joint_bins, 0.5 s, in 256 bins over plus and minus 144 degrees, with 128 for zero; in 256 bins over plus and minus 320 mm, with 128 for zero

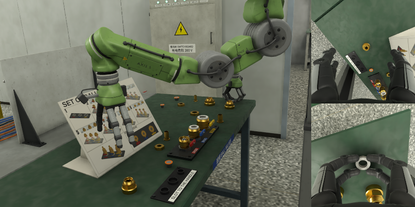R joints 59 22 18 37 152 93 -72, 336 -619 4, 0 0 -100, -97 25 0, 14, tips 18 -15 131, 18 15 131, -18 14 131, -18 -15 131. L joints 35 -15 67 62 118 151 -128, 414 432 215, 0 0 -100, 86 -51 0, 126, tips 18 74 147, 18 -74 147, -18 -74 147, -18 74 147. Torso joints 848. Base. Camera -83 1045 532, 48 -83 -29, -88 -48 -8

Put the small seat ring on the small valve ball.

128 128 128 128 128 128 128 0 128 130 128 128 125 127 128 126 127 128 130 127 128 128 128 128 128 128 128 255 128 128 128 128 128 128 128 128 128 128 128 128 128 128 128 128
